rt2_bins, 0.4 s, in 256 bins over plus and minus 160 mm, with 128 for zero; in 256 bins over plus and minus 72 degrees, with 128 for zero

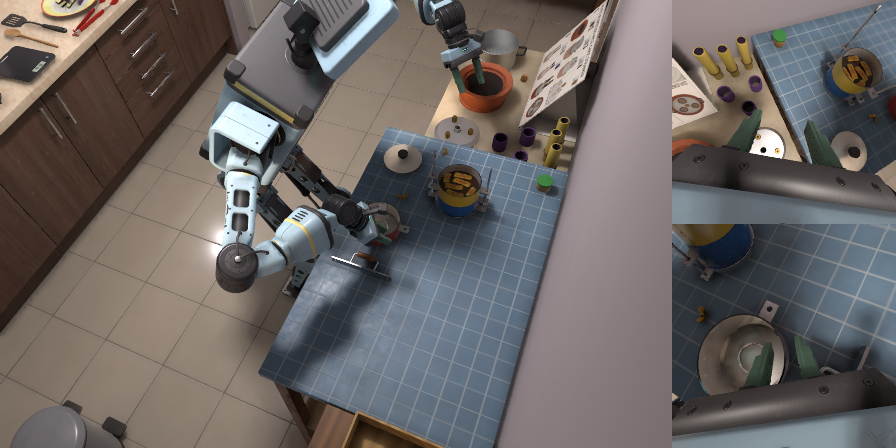R 427 -214 53, 45 35 -83, 61 -79 0, 30. L 509 295 206, 50 -34 -79, -58 -82 -1, 60. Base. Camera 764 -1016 1376, -30 49 -82, 91 41 -9

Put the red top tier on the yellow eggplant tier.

0 128 129 123 128 128 128 185 128 128 128 128 128 128 116 128 128 128
